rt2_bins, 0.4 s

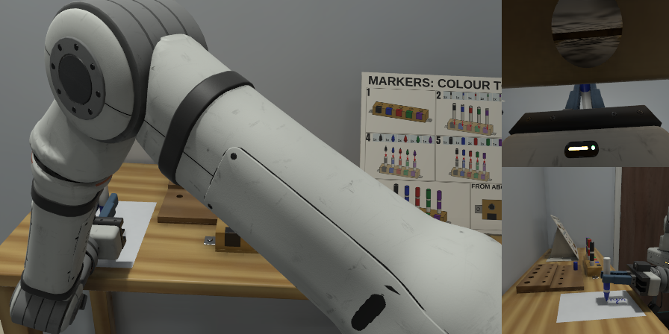R 604 421 74, 99 -8 8, 8 100 -1, 17. Base. Camera -69 219 463, 90 -6 -43, -4 -100 4

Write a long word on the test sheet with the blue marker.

0 124 122 128 128 128 128 254 128 128 128
